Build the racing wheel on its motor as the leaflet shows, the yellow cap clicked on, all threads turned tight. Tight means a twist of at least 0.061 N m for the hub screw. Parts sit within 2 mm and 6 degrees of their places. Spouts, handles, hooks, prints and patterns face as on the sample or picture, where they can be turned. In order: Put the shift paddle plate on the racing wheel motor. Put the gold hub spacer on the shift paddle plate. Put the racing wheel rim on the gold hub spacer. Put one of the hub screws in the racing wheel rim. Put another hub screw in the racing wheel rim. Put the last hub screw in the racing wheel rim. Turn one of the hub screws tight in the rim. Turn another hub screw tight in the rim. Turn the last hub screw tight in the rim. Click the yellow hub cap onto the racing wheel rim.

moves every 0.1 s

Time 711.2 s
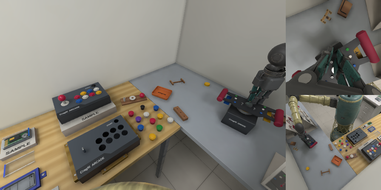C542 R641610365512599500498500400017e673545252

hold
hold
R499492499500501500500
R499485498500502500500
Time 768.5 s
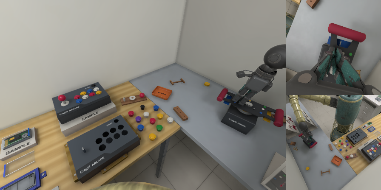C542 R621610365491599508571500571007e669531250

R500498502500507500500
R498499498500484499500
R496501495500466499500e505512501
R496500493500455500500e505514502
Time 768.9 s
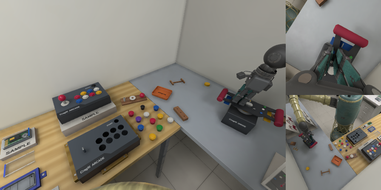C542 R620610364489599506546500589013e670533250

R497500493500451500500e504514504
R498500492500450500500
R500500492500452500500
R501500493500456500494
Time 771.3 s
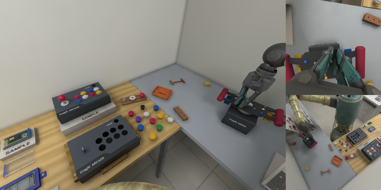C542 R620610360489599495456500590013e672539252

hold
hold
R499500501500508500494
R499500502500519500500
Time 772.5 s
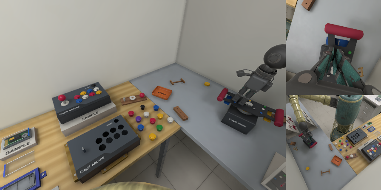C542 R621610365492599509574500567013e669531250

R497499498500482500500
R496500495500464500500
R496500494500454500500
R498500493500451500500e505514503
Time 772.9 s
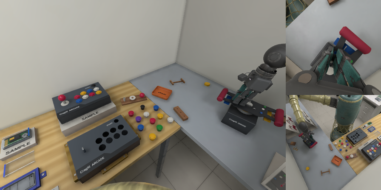C542 R620610363488599503526500596013e670534251

R498499492500450500500e505514503
R500500492500452500500e503511503
R501500493500458500494e502508503
R500500497
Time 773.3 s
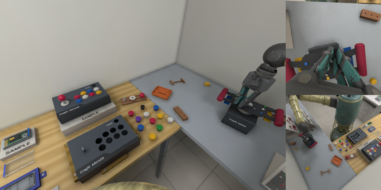C542 R620610360489599495462500593008e672539252

R498500501500502500500
R498500504500525500497
R498500507500541500500
R499500508500549500500
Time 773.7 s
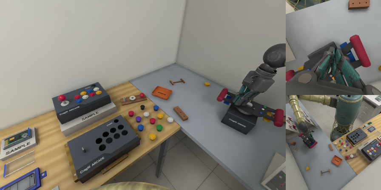C542 R620610362488599500505500600006e671537252

R501500508500551500500e497490496
R502500508500550500500e497491497
R503500507500545500500
R503500505500536500506
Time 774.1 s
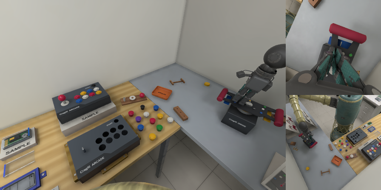C542 R621610365491599508569500572006e669532250

R501500502500513500500
R498499499500488500500
R497499496500468500500
R496500494501456500500
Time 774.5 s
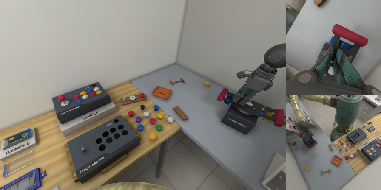C542 R620610364489599506549500587012e669532250

R496501493501451500500e505515503
R498500492500450499500e504514504
R500500492500452499500
R500499493500456500500
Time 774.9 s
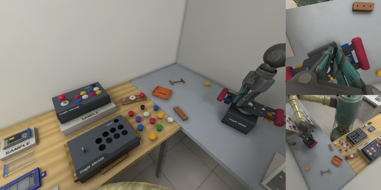C542 R620610361488599498477500597012e671537251

R500499495500470500494
R499500499500495500500
R499500503500519500500
R498500506499537500500e499495499
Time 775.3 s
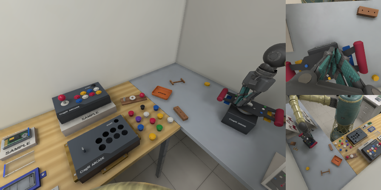C542 R620610361488599498480500598007e671538252

R499500508499547500500e498493498
R501500509500551500497e497490497
R502500508501550500500
R503500507501547500500
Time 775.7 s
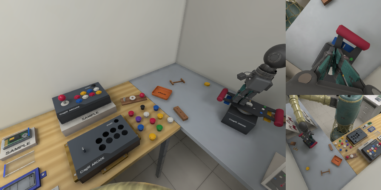C542 R620610364490599506553500585006e670534250

R504500506500541500506
R502500503500520500500
R499499500500495500500
R497499496500474500500
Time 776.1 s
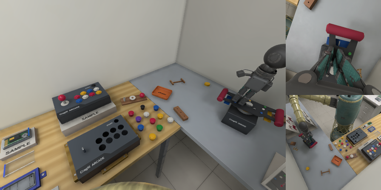C542 R621610365491599508566500575012e669531250

R496500494500459500500e506514501
R496500493500453500500e506515502
R498500492500450500500e504513503
R499500492500450500500e503511504
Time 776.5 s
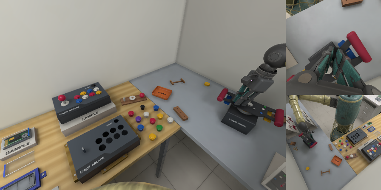C542 R620610362488599500500500600012e671536251

R499500493500455500500e502509504
R500500495500464500494
R500500498500488500500
R499499502500512500500
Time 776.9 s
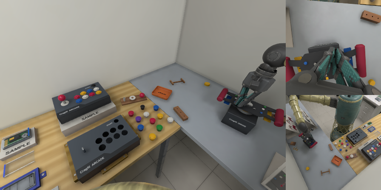C542 R620610360488599496465500594007e672539252

R498499505500532500500
R498499507500545500500
R500499508500550500497e497491498
R501499508500551500500e497491497
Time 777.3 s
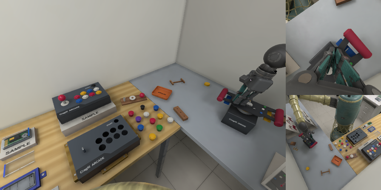C542 R620610363488599504532500595006e671535251

R503499508500549500500e496489498
R503499507500543500500
R502499504500527500506
R500499501500502500500
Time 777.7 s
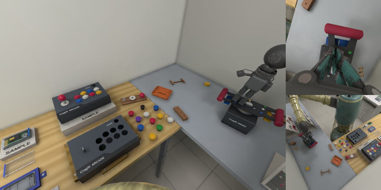C542 R621610365492599509574500568013e669531250

R497499498500479500500
R496500495500463500500
R496500493500454499500
R498500492500451499500e505514502
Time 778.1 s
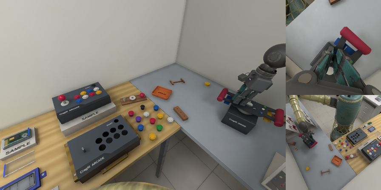C542 R619610363489599503524500597012e670534251

R498500492500450500500
R500500493500453500500
R501500494500459500494
R500500497500480500500
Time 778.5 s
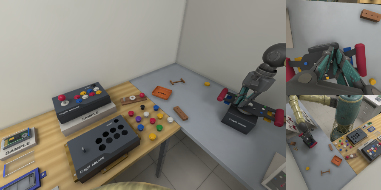C542 R620610360489599495461500592008e671538252

R499500501500505500500
R498499504500527500500
R498499507500543500500e499494497
R499499508500549500497e498493498
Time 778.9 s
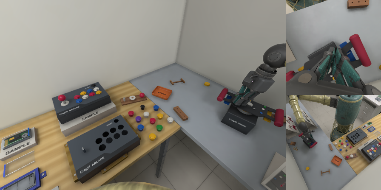C542 R620610362488599501507500600006e671537251

R501499508500551501505e497490497
R502499508500549500500e496488497
R503499507500545500500
R503499506500536500500
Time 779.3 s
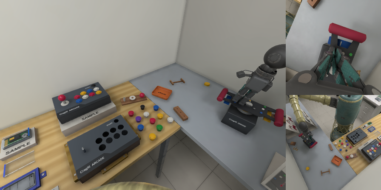C542 R621610365491599508570501571006e669532250

R501499503501519500500
R500499502501505499500
hold
hold
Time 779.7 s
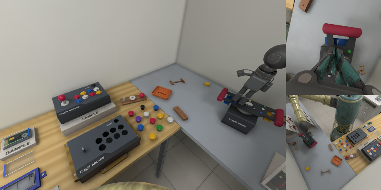C542 R621610365492599509578500563006e669530250

R498499500500492500510
R497499499500481500506
R496500496500468500500
R496500494500457500500
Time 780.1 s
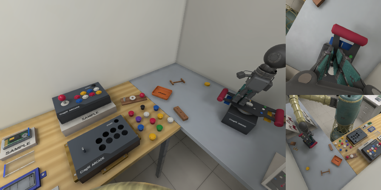C542 R620610364489599506550500586013e669532250

R497500493500451500500e506515502
R498500492500450500500e505515503
R499500492500452500500e503511503
R500500493500456500500e502508503
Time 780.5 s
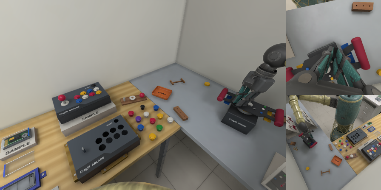C542 R620610361488599497479500598013e671538251

R500500495500468500494
R500500498500492500500
R499500502500516500500
R498499506500536500500
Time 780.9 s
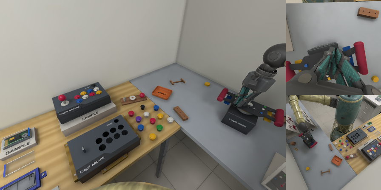C542 R620610361488599497478500598007e672538252

R499499508500547500497
R501499508500551500500e498491496
R502499508500551500500e497491497
R503499507500547500500e496488497
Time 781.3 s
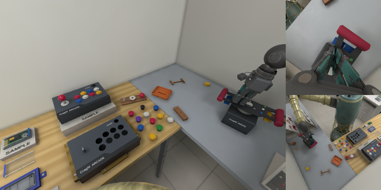C542 R620610364489599506552500586006e670534250

R504499506500542500506e495488499
R502499503500523500500e497493499
R499499499500498500500
R497500496500475499500
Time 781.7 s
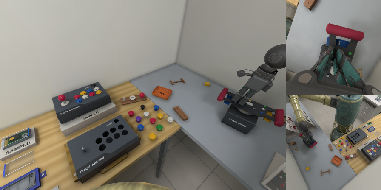C542 R621610365491599508567500574013e669531250

R496500495500460499500
R496500494500453500500e505514503
R498500492500451500500e505514503
R499500491500451500500e503511504
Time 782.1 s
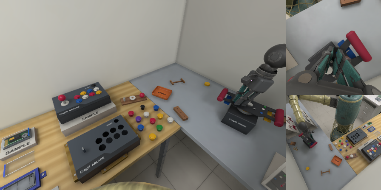C542 R620610362488599500502500600013e671536251

R500500493500454500500e502509504
R500500495500462499494e501507505
R500500498500485499500
R498500501500509500500
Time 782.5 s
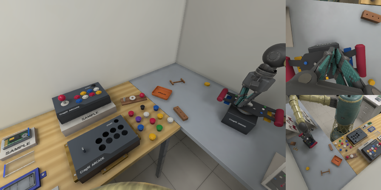C542 R620610360489599496465500594007e672539252

R498500504500530500500
R498500507500544500500
R500499508500550501497
R502499508500552501500e497490497
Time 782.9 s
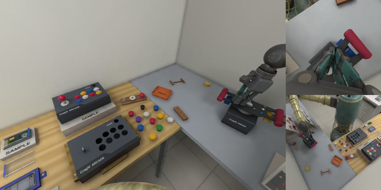C542 R620610363488599504529500596006e671535251

R503499507500549500500e496489498
R504499506500544500500e496489498
R503499504500529500506
R500499501500505500500
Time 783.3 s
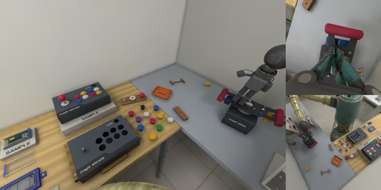C542 R621610365492599509574500568010e669531250

R498499498500482500500
R496500495500464499500
R496500493500454499500
R497500493500451500500e505514502
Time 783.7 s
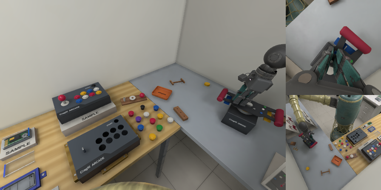C542 R620610363489599503526500597012e670534250

R498500493500451500500e504514504
R500501493500453500500e503510503
R500500493500458500494e501506504
Re500503503
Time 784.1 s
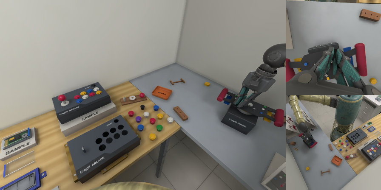C542 R620610360489599496462500593007e672539251

R499499500500502500500
R498499504500525500500
R498499507500541500500
R499499508500549500497e498492497
